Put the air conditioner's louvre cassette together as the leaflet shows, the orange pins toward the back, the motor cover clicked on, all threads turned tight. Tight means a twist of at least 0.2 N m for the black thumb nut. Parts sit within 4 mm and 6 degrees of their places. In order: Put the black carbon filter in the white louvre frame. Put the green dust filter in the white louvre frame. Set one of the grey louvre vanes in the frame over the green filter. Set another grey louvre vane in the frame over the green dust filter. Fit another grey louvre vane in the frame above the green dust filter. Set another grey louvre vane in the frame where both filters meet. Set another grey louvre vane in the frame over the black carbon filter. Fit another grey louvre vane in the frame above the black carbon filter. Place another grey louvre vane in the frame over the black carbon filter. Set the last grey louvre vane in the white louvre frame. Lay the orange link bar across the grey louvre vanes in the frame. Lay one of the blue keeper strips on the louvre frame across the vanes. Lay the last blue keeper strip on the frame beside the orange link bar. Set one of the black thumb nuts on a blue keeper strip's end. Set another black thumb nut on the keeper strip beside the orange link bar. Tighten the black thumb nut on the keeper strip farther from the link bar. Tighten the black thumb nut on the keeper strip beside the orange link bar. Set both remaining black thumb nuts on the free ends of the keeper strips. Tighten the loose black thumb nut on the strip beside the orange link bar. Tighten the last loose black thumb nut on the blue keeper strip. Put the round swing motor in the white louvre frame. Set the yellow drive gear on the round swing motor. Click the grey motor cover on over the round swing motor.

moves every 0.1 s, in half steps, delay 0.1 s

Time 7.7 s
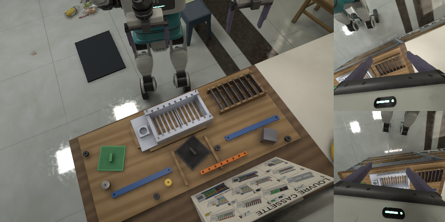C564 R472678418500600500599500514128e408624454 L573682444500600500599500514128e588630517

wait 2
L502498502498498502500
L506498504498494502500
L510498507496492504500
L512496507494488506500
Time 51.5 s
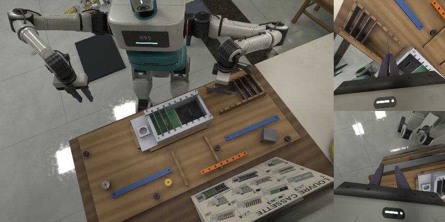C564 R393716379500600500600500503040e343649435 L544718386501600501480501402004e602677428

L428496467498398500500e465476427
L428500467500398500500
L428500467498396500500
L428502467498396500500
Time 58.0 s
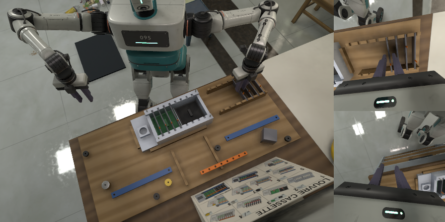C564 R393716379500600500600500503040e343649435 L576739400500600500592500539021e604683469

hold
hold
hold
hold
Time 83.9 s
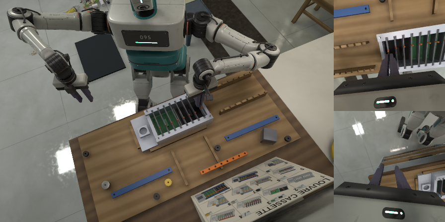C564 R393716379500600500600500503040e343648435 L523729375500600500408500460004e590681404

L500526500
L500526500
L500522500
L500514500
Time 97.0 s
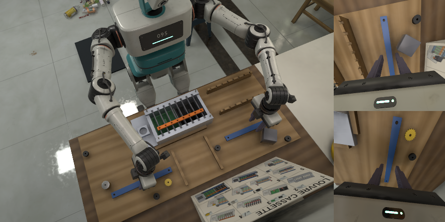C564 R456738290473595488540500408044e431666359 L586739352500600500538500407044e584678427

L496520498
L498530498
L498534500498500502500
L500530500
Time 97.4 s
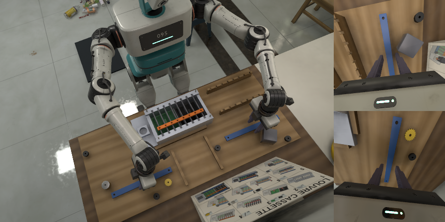C564 R456738290473596488540500408044e431666359 L585744352500600500538500407044e584680427

L502520500500500500474
L500510500
L498504500
hold
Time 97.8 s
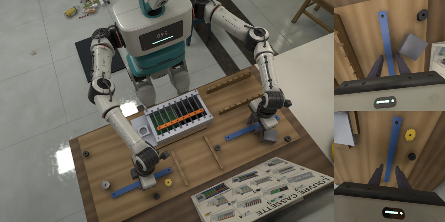C564 R456738290473596488540500408044e431666359 L585748352500600500538500407041e584682427

hold
hold
L500496500
L498480500
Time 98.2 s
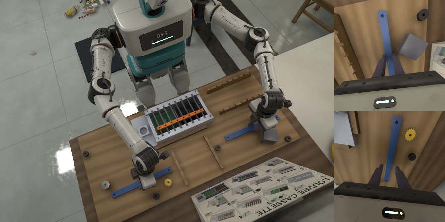C564 R456738290473596488540500408044e431666359 L585748352500600500538500408023e584682427

L492458503
L465442512
L438434520e511464513
L414438528
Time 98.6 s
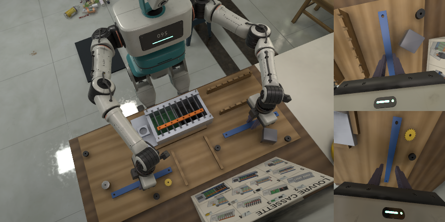C564 R456738290473595488540500408044e431666359 L580738353500600499538500407023e585679428

L399448533
L391460536
L389466536
L385470536
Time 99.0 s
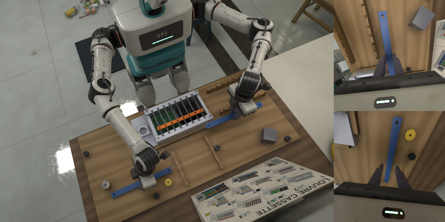C564 R456738290473596488540500408044e431666359 L558728361500600499538499408023e587673430

L385472536e479478482
L385478536
L383480536
R500500500 L383484538500498500500
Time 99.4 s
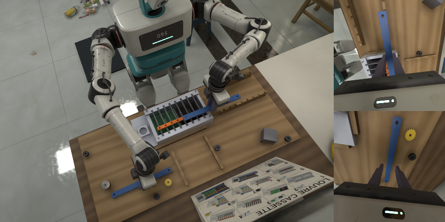C564 R456738290473595488540500408044e431666359 L533722369500600499538499408023e583670426

L385486536
L385488536
L385492536502500502500
L391502534e438488466
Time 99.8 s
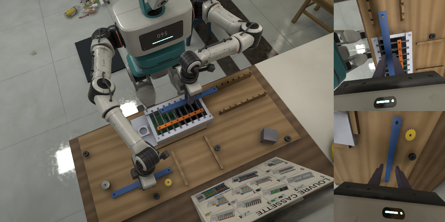C564 R456738290473595488540500408044e431666359 L508719378501600499539499408023e572667419

L404512531e444492472
L442528520
L481540507
L500528500
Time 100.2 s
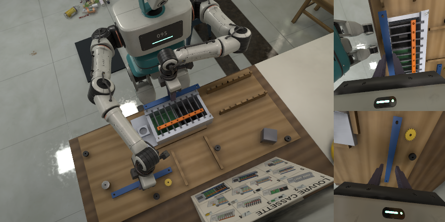C564 R456738290473596488540500408044e431666359 L491723383501600500539500408023e560666412

hold
hold
R500510500502502500500 L498502496500498500500
R502522500 L496506494
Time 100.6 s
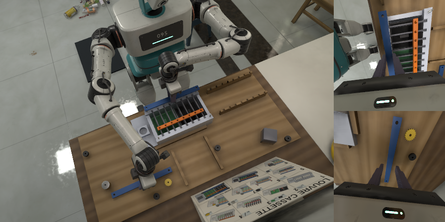C564 R456738290473596488540500408044e431666359 L492726383500600500539500408023e561668412

R502532502 L496514496
R500532500 L498520500
R498528500 L500522500
R500520500 L500522500
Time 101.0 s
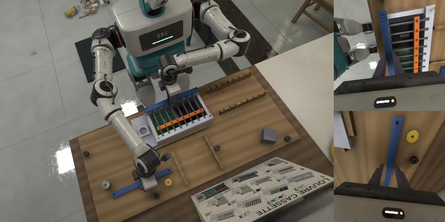C564 R456745290473596489539501408044e432670358 L491729382500600500540500408023e560670412

R500510500 L500516500
L500512500
hold
hold
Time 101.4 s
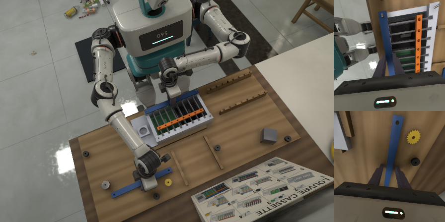C564 R457747290473596489539500408044e432671358 L491732382500600500540500408023e560672411

R500500500500500500474
hold
R500500500
hold
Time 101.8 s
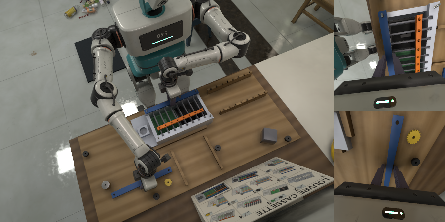C564 R457747290473596489539500408024e432671358 L491732382500600500540500408023e560672411

hold
hold
hold
hold
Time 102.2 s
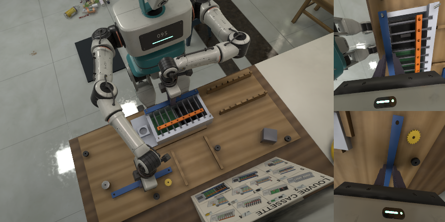C564 R456747290473596489539500408023e432671358 L491732382500600500540500408023e560672411

L500502500500500500510
L500502500500500500509
hold
hold
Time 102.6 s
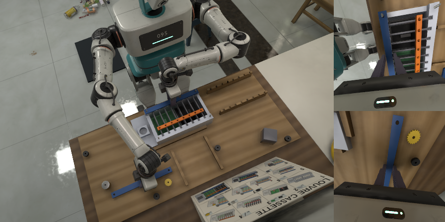C564 R456747290473596489539500408023e432671358 L491733382500600500540500408032e560672411

L500490500
L500470500
L525462492498494500500
L566468477496484498500
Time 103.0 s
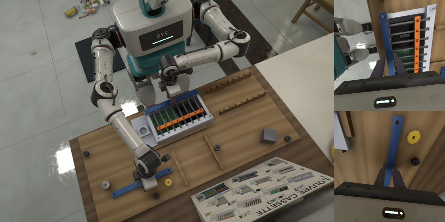C564 R456747290473596489539500408023e432671358 L491729382500600500540500408032e560671412

R502490500 L603480465494474498512e564486537
R502470502 L617490460492468497500e571490545
R513448517 L621494460490464497500
R531432538 L623496461488460497500
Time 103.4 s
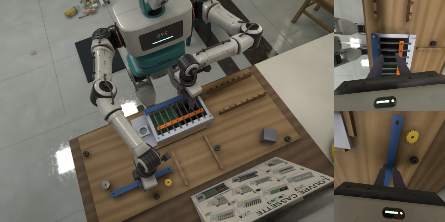C564 R457743291473596489539500408023e432669358 L514725374502600495558495419044e572668419

R550432560 L623498459488456497500
R563440577 L623500459488454499500
R570452585 L623502459486452501500
R574460589 L623502459484452501500e539502545
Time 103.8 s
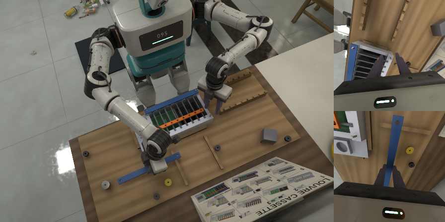C564 R469729305473595488539500408023e430658361 L541724365505599487582489443044e585669429

R576468592 L621502458484452501500
R576474594e537470519 L621502456482450503500
R576480594e543472521 L621506456482452505500
R578484594 L623506459482454505500
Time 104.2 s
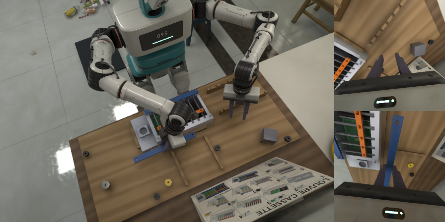C564 R485722325472595488539500408023e435651364 L567725355509597478597486479044e592671437

R576490592 L623508459482454505500
R572498587502502498500 L621508456483456507500
R557510568 L621510456483460507500
R533524540502500500500 L619514458483464507500
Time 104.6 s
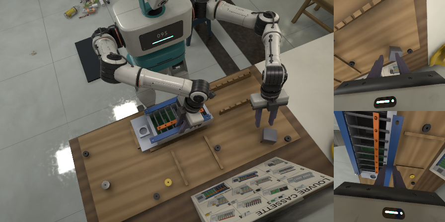C564 R502721344473596489538500408023e446648369 L595727346513594470599491514044e595674440

R513526517 L615518458483468507500
L609524460486472505500
L582532468490480503500
L541542483494490502500
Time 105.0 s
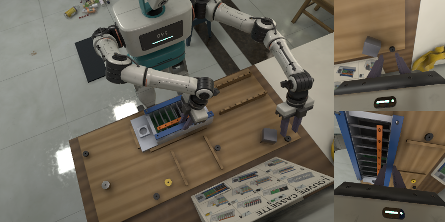C564 R504725348473596490539501408023e450650370 L619732338515592464593499537044e592678436

L513534491
L502516496
R500500500
L496500498
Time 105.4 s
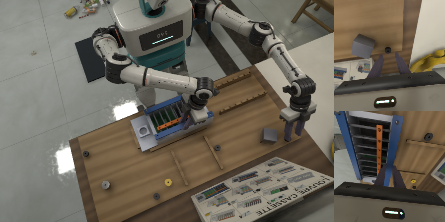C564 R504725348473596490539501408023e450650370 L623737336516591462592500540044e590681433

hold
R502504500 L496502498
R502512502 L496506498
R502520502 L496512496
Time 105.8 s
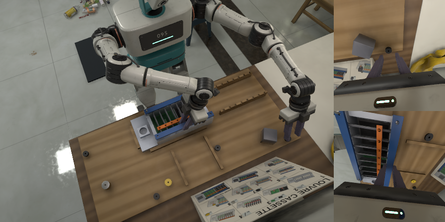C564 R505725348473596490539501408023e450650370 L622738336516591462592500539044e590681433

R502526502e502508498 L498522498e498502498
R502526500e502506500 L498528498
R500520500 L500528500
R500512500 L500526500
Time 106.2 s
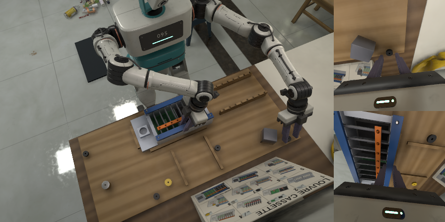C564 R505731348473596490539501408023e451652370 L622742335516591462592500539044e590682433

L500520500
L500512500
L500506500
hold
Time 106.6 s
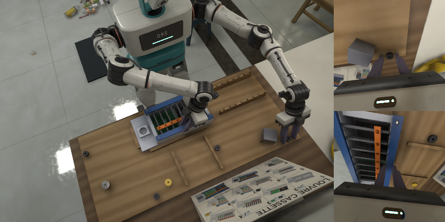C564 R505731348473596489539501408023e451652370 L622746335516591462592500539044e590684433

L500500500500498498476
hold
L500498500500500500500
hold
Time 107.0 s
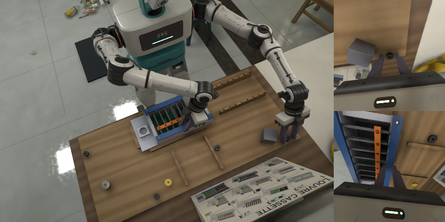C564 R505731348473596489539501408023e451652370 L622746335517591462592500540044e590684433

hold
hold
hold
hold
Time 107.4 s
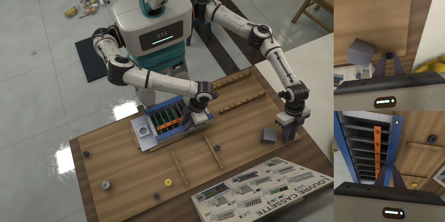C564 R505731348473596489539501408023e451652370 L622746335517591462592500540026e590684433

R500502500500500500510
R500502500500500500509
hold
hold
